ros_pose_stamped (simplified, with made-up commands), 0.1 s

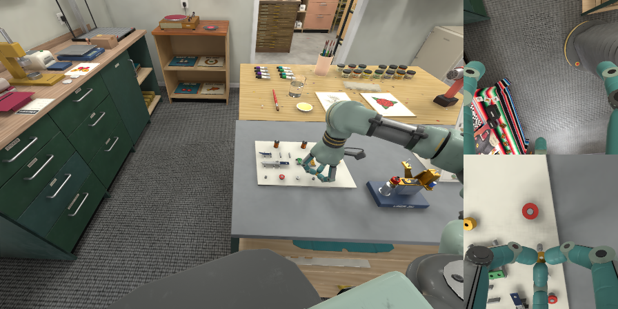R 418 -436 39, 0 0 -100, -47 88 0, 10, tips 0 -13 132, 12 7 132, -10 6 132. L 336 443 397, 0 0 -100, 0 -100 0, 142, tips 0 82 147, 71 -41 147, -71 -41 147. Base. Head -18 45. Camera 102 -26 567, 67 -22 -71, -31 -95 0
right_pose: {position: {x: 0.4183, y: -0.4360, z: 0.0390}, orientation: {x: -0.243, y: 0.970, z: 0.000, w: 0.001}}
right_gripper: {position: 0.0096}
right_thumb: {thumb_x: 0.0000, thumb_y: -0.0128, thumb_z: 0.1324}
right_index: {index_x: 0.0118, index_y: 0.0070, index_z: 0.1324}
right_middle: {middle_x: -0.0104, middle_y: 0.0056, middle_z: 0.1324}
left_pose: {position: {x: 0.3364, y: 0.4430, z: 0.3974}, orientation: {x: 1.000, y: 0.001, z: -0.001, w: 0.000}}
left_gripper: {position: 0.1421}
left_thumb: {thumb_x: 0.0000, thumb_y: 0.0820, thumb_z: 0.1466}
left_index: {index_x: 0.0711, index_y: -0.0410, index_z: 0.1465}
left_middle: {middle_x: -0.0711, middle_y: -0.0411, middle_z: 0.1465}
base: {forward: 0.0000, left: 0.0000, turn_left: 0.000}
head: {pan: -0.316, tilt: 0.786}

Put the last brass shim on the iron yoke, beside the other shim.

right_pose: {position: {x: 0.3833, y: -0.4639, z: 0.0777}, orientation: {x: -0.289, y: 0.957, z: -0.023, w: -0.003}}
right_gripper: {position: 0.0000}
right_thumb: {thumb_x: 0.0000, thumb_y: -0.0097, thumb_z: 0.1302}
right_index: {index_x: 0.0069, index_y: 0.0039, index_z: 0.1292}
right_middle: {middle_x: -0.0057, middle_y: 0.0039, middle_z: 0.1294}
left_pose: {position: {x: 0.3359, y: 0.4432, z: 0.3975}, orientation: {x: 1.000, y: 0.001, z: 0.000, w: 0.000}}
base: {forward: 0.0001, left: 0.0001, turn_left: 0.000}
head: {pan: -0.314, tilt: 0.786}
